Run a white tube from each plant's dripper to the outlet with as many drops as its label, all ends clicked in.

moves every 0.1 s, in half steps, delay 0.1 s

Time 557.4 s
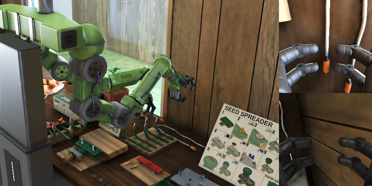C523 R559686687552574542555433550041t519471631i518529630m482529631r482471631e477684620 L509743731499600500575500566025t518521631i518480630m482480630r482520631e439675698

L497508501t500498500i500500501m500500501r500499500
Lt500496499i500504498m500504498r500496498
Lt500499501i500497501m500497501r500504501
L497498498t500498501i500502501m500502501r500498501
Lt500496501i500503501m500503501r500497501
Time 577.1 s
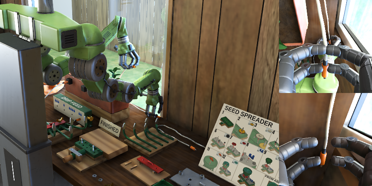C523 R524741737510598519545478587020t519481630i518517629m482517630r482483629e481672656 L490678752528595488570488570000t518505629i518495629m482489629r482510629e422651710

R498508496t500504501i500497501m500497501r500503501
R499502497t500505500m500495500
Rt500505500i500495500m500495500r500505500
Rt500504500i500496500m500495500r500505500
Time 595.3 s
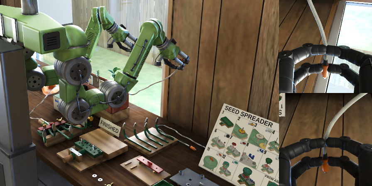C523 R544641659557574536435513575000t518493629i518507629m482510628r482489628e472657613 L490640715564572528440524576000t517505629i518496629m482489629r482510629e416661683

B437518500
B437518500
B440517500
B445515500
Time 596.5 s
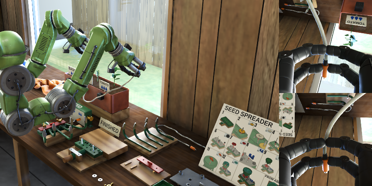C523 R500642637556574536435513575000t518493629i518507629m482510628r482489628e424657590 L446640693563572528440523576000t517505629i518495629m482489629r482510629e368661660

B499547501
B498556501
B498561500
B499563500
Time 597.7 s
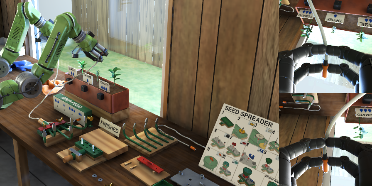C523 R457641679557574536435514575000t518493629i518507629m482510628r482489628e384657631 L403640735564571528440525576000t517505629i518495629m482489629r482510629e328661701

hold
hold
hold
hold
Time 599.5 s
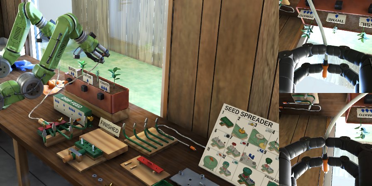C523 R459642678557574536435513575000t519493630i518507629m482510628r482489628e384657631 L405640734564572528440524576000t517505630i518495629m482489629r482510629e328661701

hold
hold
hold
hold
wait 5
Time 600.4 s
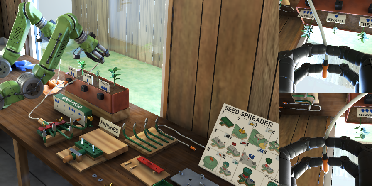C523 R459642678557574536435513575000t519493630i518507629m482510628r482489628e384657631 L405640734564572528440524576000t517505630i518495629m482489629r482510629e328661701

R486498513498500503500 L491512499498500503500
R473498531496500507500t499522482 L485528498497500510500t502479481
R456498551497498510500e498488531 L477548496494500515500
R444500564503498511500 L471564495491500520500
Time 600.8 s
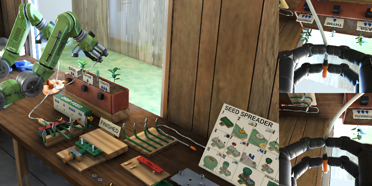C523 R455642682554577535434512575000t519493630i518507629m482510628r482489628e383655633 L403644734561575527439523576000t518506630i518495630m482489629r482510629e327661701

R438514575510496511500 L465578493489500523500t499479481i500531470e468510491
R437530577517494507500 L462584494488500528500e461504487
R441552570520492505500 L461590491487500530500e460498486
R451572557520494502500e470576496 L462590489487500530500e461498487
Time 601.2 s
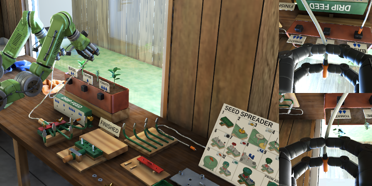C523 R444645697548577541432504573000t519493630i518507629m482510628r482489628e380658639 L397659733548585521436518574000t519505630i518495630m482490629r482510629e320664698

R465590540511496504500 L462590489488500528500i500532469e469500489
R476598525503498506500e484538491 L461588491488500528500e478506494
R486600513490498513500e486534492 L463590492486500529500
R493594505478500517500 L466592494486500529500
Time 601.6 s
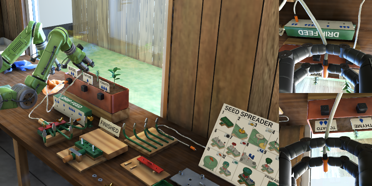C523 R437663706544575548430495571000t519493630i518507629m482510628r482489628e374672637 L389679731530595513433511573000t519505630i518495630m482490629r482510629e313664696

R496580502472500523500 L471594495487500530500
R499564502470500524500 L474596497488500528500m500532474
R502554501471500525500e513484517 L479596497490500524500e502510504
R499548502471502525500 L485598498491500520500t499478480
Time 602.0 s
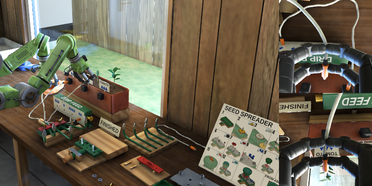C523 R436682707530590531431498572000t519493630i518507629m482510628r482489628e375672639 L381702730507600503431503572000t519506631i518495631m482490629r482510629e313667696

R499542502470502527500 L488598500495500513500r500468473
R499542502470500527500 L492600502
R501542503473500526500 L495596504i500533468m500532473
R501546503474500524500 L492592507
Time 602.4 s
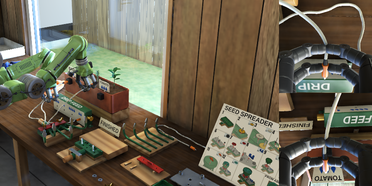C523 R435691707514598514431500573000t519493630i518507629m482510628r482489628e381664646 L379720730498600499431499572000t519506631i518495631m482490629r482510629e313674696

R500558500482500519500 L482572519
R498568499490500513500 L471548530
R496562500 L469526528
R497546498500500500500 L474512522
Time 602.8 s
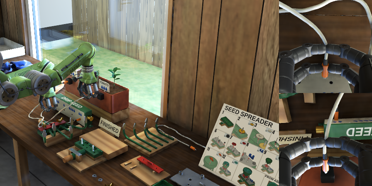C523 R435706707498600499432500573000t518493630i518507629m482510628r482489628e386661651 L375737735499600499431499572000t519506631i518495631m482490629r482510629e310682697

R497524498 L484504512
hold
Ri500468471
L500498500
hold
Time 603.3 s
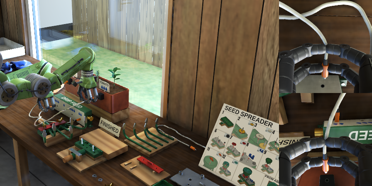C523 R435710708499600499432500573000t518493630i518507629m482510628r482489628e386665651 L373738737499600500431499572000t519506631i518495631m482490629r482510629e308683697

L498498499
hold
hold
hold
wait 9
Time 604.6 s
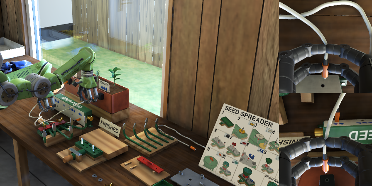C523 R435710708499600500432500573000t518493630i518507629m482510628r482489628e386665651 L373738737499600500431499572000t519506631i518494631m482490629r482510629e308683697

hold
hold
hold
hold
hold
hold
hold
hold
Lt500477479
Li500533467
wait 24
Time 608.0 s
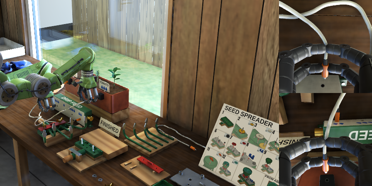C523 R435710708499600500432500573000t518493630i518507629m482510628r482489628e386665651 L373738737499600500431499572000t519506631i518494631m482490629r482510629e308683697

hold
hold
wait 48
L510498506498500499500
L521496512
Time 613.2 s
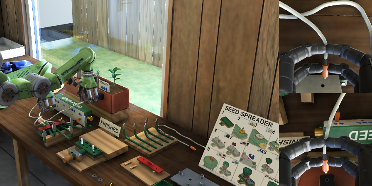C523 R435710708499600500432500573000t518493630i518507629m482510628r482489628e386665651 L373738737499600500431499572000t519506631i518494631m482490629r482510629e308683697

L522498513
L515498511
L510498511
L508498510
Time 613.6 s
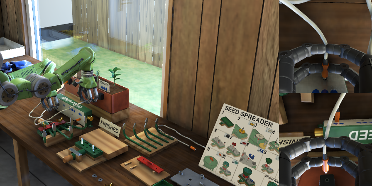C523 R435710708499600500432500573000t518493630i518507629m482510628r482489628e386665651 L378738740499600499431500572000t519506631i518494631m482490629r482510629e312681700

L508498510
L512496512r500467472
L516496516
R502502501 L518496517
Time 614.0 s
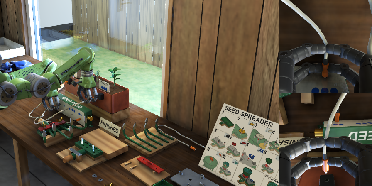C523 R435710707499600500431500573000t518493630i518507629m482510628r482489628e386665651 L379738741499600498431500572000t519506631i518494631m482490629r482510629e314681701

L516494516
hold
hold
hold
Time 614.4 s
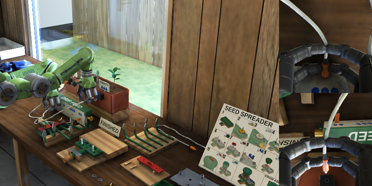C523 R435710707499600500432500573000t518493630i518507629m482510628r482489628e386665651 L379739741499600498430500572000t519506632i518494631m482490629r482511629e315681702

hold
L515492518
hold
L514494515
hold
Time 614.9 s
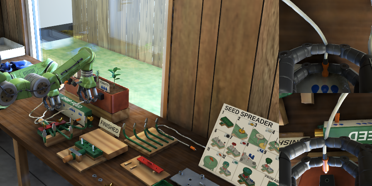C523 R435710707499600500432500573000t518493630i518507629m482510628r482489628e386665651 L380738742499600499430501572000t519506632i518494631m482490629r482510629e315680702

L514496515
hold
Ri500468471
Rt500522481
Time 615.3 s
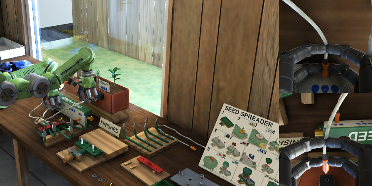C523 R435710707499600500432500573000t518493630i518507629m482510628r482489628e386665652 L380738742499600499430501572000t519506632i518494631m482490629r482511629e316680702

L513496514
L508496510
L504496505
L498496499
L495496497
L496496495
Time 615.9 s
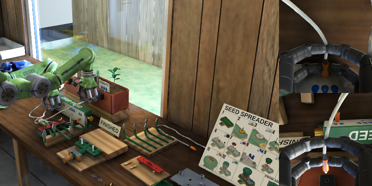C523 R435710708499600499432500573000t518493630i518507629m482510628r482489628e386665652 L380738742499600499431500572000t519506632i518494631m482490629r482510630e315681702

L496496495
hold
Lm500532472
hold
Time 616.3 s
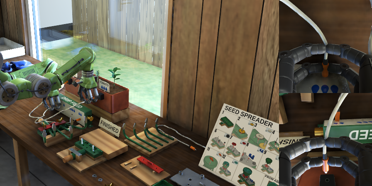C523 R435710708499600499432500573000t518493630i518507629m482510628r482489628e386665651 L379738742499600499431500572000t519506632i518494631m482490630r482510630e314681701

L497498498
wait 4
Lt500483484i500527475m500526479r500474479
L494496494t500501495i500504492m500506494r500494494
Lt500518500i500482499m500486500r500514500
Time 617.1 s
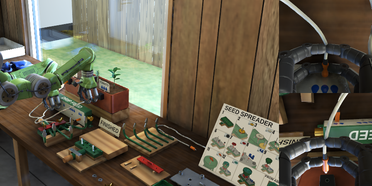C523 R435710708499600499432500573000t518493630i518507629m482510628r482489628e386665651 L379738742499600499431500572000t519506632i518494631m482490630r482510630e314681701

Lt499522500i500476500m500481500r500519500
Lt499524502i500475503m500479502r500520501
Lt500517500i500487501m500489501r500511501
L497500501t500510499i500496500m500497500r500503500
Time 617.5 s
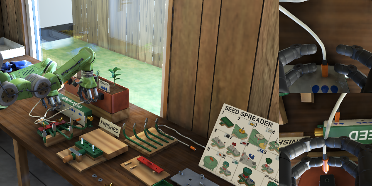C523 R435710708499600500432500573000t518493630i518507629m482510628r482489628e386665651 L379738741499600499431500572029t518524631i518479630m482477630r482523630e314681701

Lm500501500
Lt500501500i500501500r500498500
Lt500498501
Lt500496501
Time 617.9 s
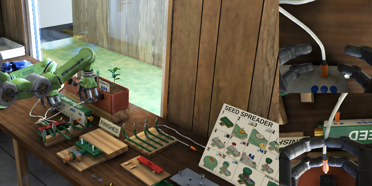C523 R435710708499600499432500573000t518493630i518507629m482510628r482489628e386665651 L379738742499600499431500572050t518537630i518471630m482471630r482530630e314681701

Lt500495501
Lt500495500
Lt500496499
Lt500497499
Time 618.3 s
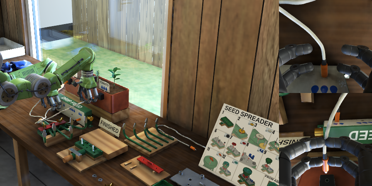C523 R435710708499600500432500573000t518493630i518507629m482510628r482489628e386665651 L379738741499600499431500572044t518532631i518471630m482471630r482528630e314681701

hold
Lt500499500
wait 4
L498496499
L498486499
L498474499
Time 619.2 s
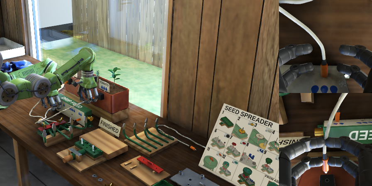C523 R435710708499600500432500573000t518493630i518507629m482510628r482489628e386665651 L379737742499600499431500572041t518529630i518471630m482471630r482528630e314681701

L500452500
L500432500
L500418500503500495500
L498410499509500489500
